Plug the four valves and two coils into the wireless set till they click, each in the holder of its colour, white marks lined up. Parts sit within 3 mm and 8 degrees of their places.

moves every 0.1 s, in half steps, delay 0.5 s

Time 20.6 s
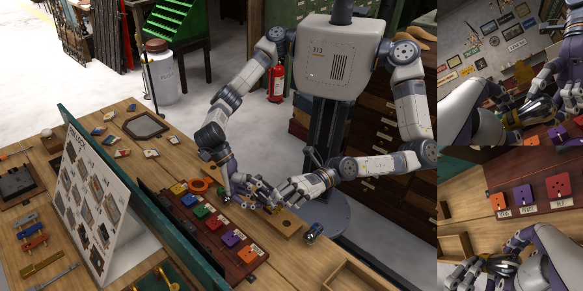C538 R520664401590522463466590471036t515521624i524571625m506574625r490541564l479540557e498647507 L530664392428562468546576545028t515475624i523433625m507432625r490457556l478458551e653669445

Rr500501497l500501498 Lt500502500i500498500m500498500
L502498500t500504500i500496500m501496500
Lt500507500i500491500m500492500r500501502l500501501
Rr499501498l500501498 L504498501r500504503l500500503
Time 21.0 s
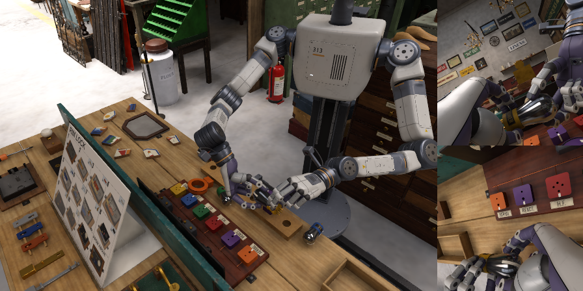C538 R520664401590522463466590471037t515521624i524571626m507574625r490540560l479540555e498647507 L530664392428562468546576545028t515475624i524433625m506432625r490457556l478458551e653669445

L511490504t500503500r500502506l500501503
L525474508i500499500m500499500r500501504l501502506
R498498502497494506500 L529456517r500500503
R494494501493482517500 L521438530r500500502l500500503
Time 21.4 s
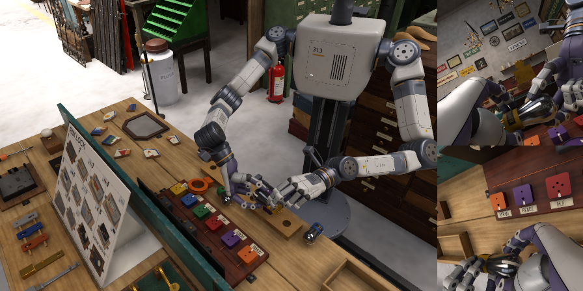C538 R520664401590522463466590471037t515521624i524571626m507574625r491541558l479541553e498647507 L530664392429562468546576545038t515480624i524428626m507427625r490457556l478458551e653668445

R484492501489470530500 L508442538r500500502l500500502
R473490505487460540500 L498462536r500500502
R461490513486454546500 L498486524r500500502
R452490518484452546500 Lr500500502
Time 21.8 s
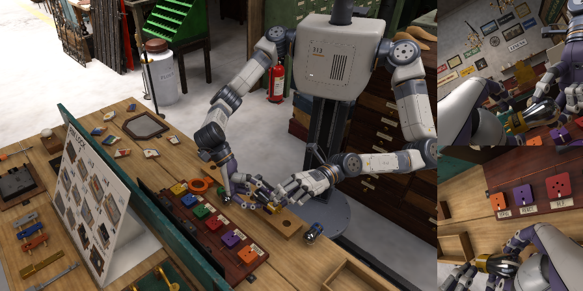C538 R520664401591523464466589470037t515521624i524571626m507574625r490542556l478541551e498647507 L534659394428562468546576545045t515483624i524423626m507423625r490460562l478461557e657667444

R443490524484452546500
R436492531483452548500t501510498r500501500
R431492536483452548500t501512498i499493498m500495499 L498500502
R426492540483452548500t501513497i499492498m499494498
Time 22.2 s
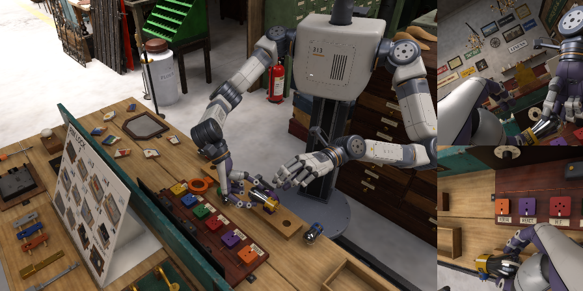C538 R515663403589544485455576453037t515521624i524571626m507574625r490542556l478541551e497639503 L535651400429562468546576545045t515483624i524423626m507423625r490460564l478461559e658666443

R423492543484452546500
R423494545484452546500m500494499e460486542
R423498547484452546500m500495499e459492548
R423498547484452546500e460496554
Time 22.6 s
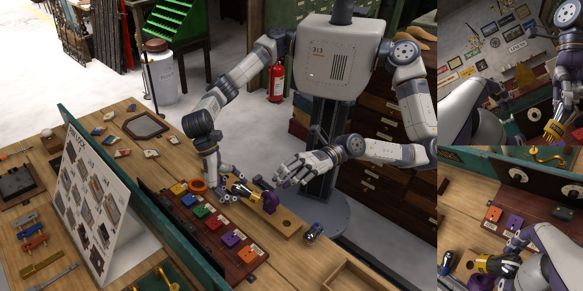C538 R502663410571570506453553429036t515521624i524571626m507574625r490542556l478541551e493633505 L535651401428562468546576545045t515483624i524423626m507423625r490460565l478461559e658666443

R425500548486452546500e464502557
R429502546484452546500e463504559
R433504545484452546500e465504563
R440504542484452546500
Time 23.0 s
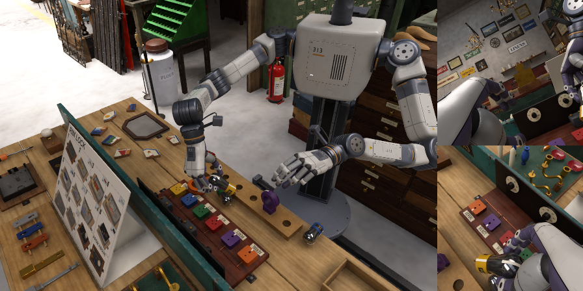C538 R485662419541590516467530410036t515522624i524571625m506574625r490543556l478541551e485631513 L535651401428562468546576545045t515483624i524423626m507423625r490460566l478461559e658666443

R446506539484452546500
R455508535484452546500
R465510528484454546500
R476512522484454546500
